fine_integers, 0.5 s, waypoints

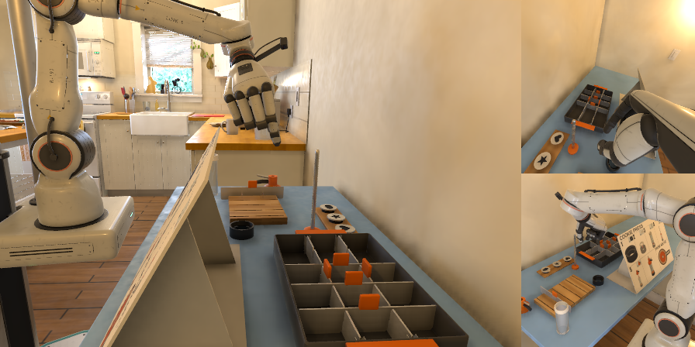R 564 -162 236, 32 -9 -94, -24 -97 1, 6, tips 22 47 176, 22 86 179, 9 62 106, -14 57 94, -31 55 84. Camera 372 -891 332, 21 95 -24, 98 -21 2
56409,-16208,23625,30281,-3690,5219,577,2160,4711,17622,2247,8645,17853,917,6193,10550,-1428,5741,9411,-3061,5541,8449

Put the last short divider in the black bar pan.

55447,1874,15120,30422,-3267,5221,663,2150,4690,17623,2294,8661,17859,914,6195,10565,-1436,5751,9351,-2965,5572,8403
